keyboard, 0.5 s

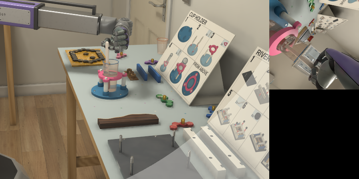R -85 470 1584, -70 2 -71, 71 0 -71, 0, tips 17 36 104, 19 57 104, 7 33 70, -8 29 64, -17 31 56. Base. Camera 659, 2 37 93, 100 -4 0

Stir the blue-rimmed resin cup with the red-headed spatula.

> d17 w37
